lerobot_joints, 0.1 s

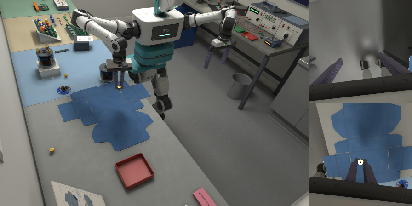R joints -8 113 12 110 -67 85 -142, 370 -425 150, 0 0 -100, -26 -97 0, 18. L joints 122 29 -103 82 -63 97 -129, 490 155 235, 0 0 -100, 0 -100 0, 128. Torso joints 298. Base. Camera 1265 -824 948, -59 44 -68, 50 86 11
{"right_j1.pos": -8.1, "right_j2.pos": 113.1, "right_j3.pos": 12.2, "right_j4.pos": 109.8, "right_j5.pos": -67.5, "right_j6.pos": 85.5, "right_j7.pos": -141.9, "right_grip.pos": 14, "left_j1.pos": 122.1, "left_j2.pos": 29.1, "left_j3.pos": -103.5, "left_j4.pos": 81.7, "left_j5.pos": -62.9, "left_j6.pos": 96.9, "left_j7.pos": -128.9, "left_grip.pos": 100, "t1.pos": 298.4, "forward.pos": 0.0, "left.pos": 0.0, "turn_left.pos": 0.0}

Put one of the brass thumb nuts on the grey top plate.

{"right_j1.pos": -8.2, "right_j2.pos": 113.2, "right_j3.pos": 12.3, "right_j4.pos": 109.8, "right_j5.pos": -67.4, "right_j6.pos": 85.4, "right_j7.pos": -142.0, "right_grip.pos": 0, "left_j1.pos": 122.1, "left_j2.pos": 29.0, "left_j3.pos": -103.5, "left_j4.pos": 81.6, "left_j5.pos": -62.9, "left_j6.pos": 96.9, "left_j7.pos": -129.0, "left_grip.pos": 100, "t1.pos": 298.4, "forward.pos": -60.3, "left.pos": 0.0, "turn_left.pos": 0.0}
